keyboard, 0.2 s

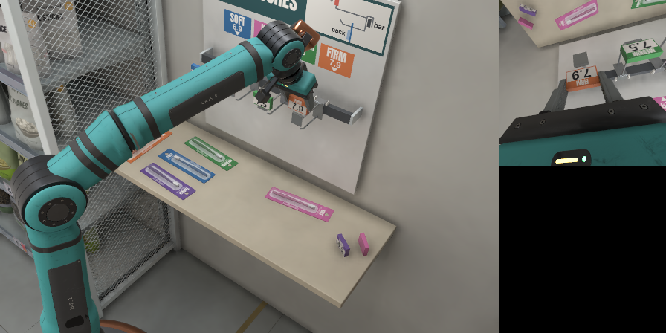R 149 685 1055, 30 86 40, -80 0 60, 55. Camera 1111, 2 65 76, 100 -4 0

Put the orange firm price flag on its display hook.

> a1 f4 w1 x5
